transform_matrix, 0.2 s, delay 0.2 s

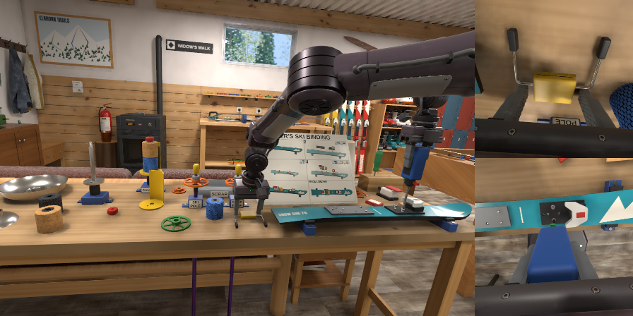R 371 -127 221, -1 0 -100, -32 -95 0, 42. L 615 339 18, 23 -7 -97, 32 95 0, 68. Base. Camera -4 725 385, 85 -46 -24, -46 -88 6
right matrix: 0.948 -0.317 -0.011 0.371 -0.317 -0.948 0.002 -0.127 -0.011 0.002 -1.000 0.221; gripper: 0.042
left matrix: -0.921 0.315 0.230 0.615 0.307 0.949 -0.072 0.339 -0.241 0.004 -0.971 0.018; gripper: 0.068
base: 0.000 0.000 0.000

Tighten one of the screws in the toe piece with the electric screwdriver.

right matrix: 0.948 -0.317 -0.012 0.371 -0.317 -0.948 0.000 -0.128 -0.011 0.004 -1.000 0.213; gripper: 0.032
left matrix: -0.921 0.316 0.229 0.616 0.308 0.949 -0.072 0.338 -0.240 0.004 -0.971 0.017
